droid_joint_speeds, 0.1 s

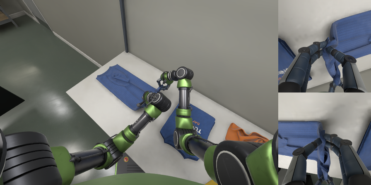R joints 4 14 103 40 -87 130, 594 -171 932, 10 12 -99, -57 -81 -15, 2, tips 0 -14 146, 12 5 147, -12 5 147. L joints -50 11 108 -49 -102 -121, 441 -47 932, 11 11 -99, 87 48 15, 0, tips 0 11 144, 12 -2 146, -12 -1 146. Torso joints 630. Base. Head 0 57. Camera 103 -1 1622, 54 0 -84, 0 -100 0

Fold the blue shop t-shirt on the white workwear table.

[-0.15, 0.21, -0.05, -0.06, -0.02, 0.20, 1.00, 0.000, 0.000, 0.000, 0.000, 0.000, 0.000, 0.000, 0.000, 0.000, 0.22, 0.08, 0.19, 0.04, -0.03, -0.33, 1.00, 0.000, 0.000, 0.000, 0.000, 0.000, 0.000, 0.000, 0.000, 0.000, 0.000, 0.000, 0.000, 0.00, 0.00, 0.00]
